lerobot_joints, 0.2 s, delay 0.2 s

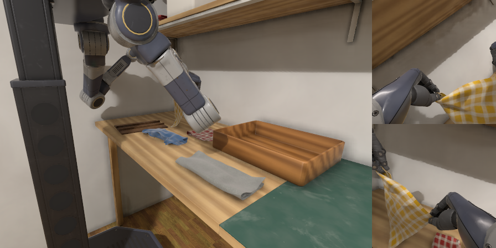R joints 9 40 -66 110 -1 -80 73, 473 91 961, 26 42 -87, 96 -1 29, 0, tips 14 39 125, 21 50 125, 4 48 126, -13 47 122, -28 49 109. L joints 83 37 -60 121 58 -59 -10, 499 278 1044, 58 -18 -80, -77 22 -60, 0, tips 15 -38 126, 20 -51 126, 3 -48 126, -13 -47 122, -28 -49 109. Torso joints 554. Base. Camera -116 -705 1070, 56 78 -27, 81 -58 1
{"right_j1.pos": 9.0, "right_j2.pos": 40.3, "right_j3.pos": -66.2, "right_j4.pos": 109.6, "right_j5.pos": -1.0, "right_j6.pos": -79.8, "right_j7.pos": 73.0, "right_grip.pos": 0, "right_thumb_x.pos": 13.9, "right_thumb_y.pos": 39.3, "right_thumb_z.pos": 125.4, "right_index_x.pos": 20.5, "right_index_y.pos": 49.7, "right_index_z.pos": 125.4, "right_middle_x.pos": 4.4, "right_middle_y.pos": 47.8, "right_middle_z.pos": 125.5, "right_ring_x.pos": -12.8, "right_ring_y.pos": 46.7, "right_ring_z.pos": 121.8, "right_little_x.pos": -27.6, "right_little_y.pos": 48.7, "right_little_z.pos": 109.0, "left_j1.pos": 83.2, "left_j2.pos": 37.3, "left_j3.pos": -59.9, "left_j4.pos": 121.2, "left_j5.pos": 58.4, "left_j6.pos": -59.0, "left_j7.pos": -9.8, "left_grip.pos": 0, "left_thumb_x.pos": 15.1, "left_thumb_y.pos": -38.3, "left_thumb_z.pos": 125.7, "left_index_x.pos": 20.4, "left_index_y.pos": -51.2, "left_index_z.pos": 125.9, "left_middle_x.pos": 3.0, "left_middle_y.pos": -47.6, "left_middle_z.pos": 126.0, "left_ring_x.pos": -12.8, "left_ring_y.pos": -47.2, "left_ring_z.pos": 121.9, "left_little_x.pos": -27.9, "left_little_y.pos": -49.1, "left_little_z.pos": 109.1, "t1.pos": 553.9, "forward.pos": 0.0, "left.pos": 0.0, "turn_left.pos": 0.0}

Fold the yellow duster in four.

{"right_j1.pos": 5.9, "right_j2.pos": 47.5, "right_j3.pos": -67.8, "right_j4.pos": 110.2, "right_j5.pos": -5.1, "right_j6.pos": -86.6, "right_j7.pos": 69.8, "right_grip.pos": 0, "right_thumb_x.pos": 16.8, "right_thumb_y.pos": 56.2, "right_thumb_z.pos": 119.8, "right_index_x.pos": 19.8, "right_index_y.pos": 40.8, "right_index_z.pos": 122.8, "right_middle_x.pos": 4.7, "right_middle_y.pos": 43.6, "right_middle_z.pos": 123.5, "right_ring_x.pos": -12.8, "right_ring_y.pos": 47.4, "right_ring_z.pos": 121.8, "right_little_x.pos": -27.6, "right_little_y.pos": 49.3, "right_little_z.pos": 109.0, "left_j1.pos": 82.6, "left_j2.pos": 37.0, "left_j3.pos": -59.9, "left_j4.pos": 122.3, "left_j5.pos": 54.0, "left_j6.pos": -59.7, "left_j7.pos": -6.4, "left_grip.pos": 0, "left_thumb_x.pos": 16.7, "left_thumb_y.pos": -56.2, "left_thumb_z.pos": 119.7, "left_index_x.pos": 19.7, "left_index_y.pos": -41.0, "left_index_z.pos": 122.2, "left_middle_x.pos": 3.9, "left_middle_y.pos": -43.2, "left_middle_z.pos": 123.7, "left_ring_x.pos": -12.8, "left_ring_y.pos": -47.1, "left_ring_z.pos": 121.9, "left_little_x.pos": -27.7, "left_little_y.pos": -49.9, "left_little_z.pos": 109.0, "t1.pos": 554.3, "forward.pos": 0.0, "left.pos": 0.0, "turn_left.pos": 0.0}
